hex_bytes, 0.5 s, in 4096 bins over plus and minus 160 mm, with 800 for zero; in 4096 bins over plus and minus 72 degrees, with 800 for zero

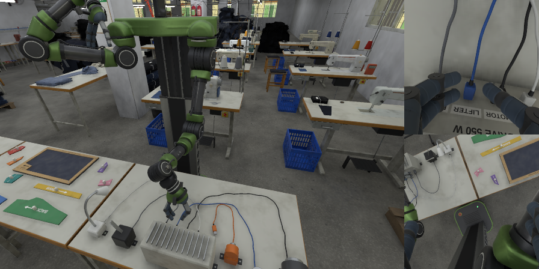R -477 118 943, -7 96 -27, -85 8 51, 126, tips 0 -75 146, 12 74 147, -12 74 147. L -122 745 467, -7 98 -19, 98 3 -19, 26, tips 0 22 145, 12 -21 147, -12 -21 146. Base. Camera 1646, -1 56 83, 100 2 0

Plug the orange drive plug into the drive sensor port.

7FF7FB7FF8008008000008008008008008008008008008008BEDA288574E67D6C5CBC800800800800800800800800800800800800
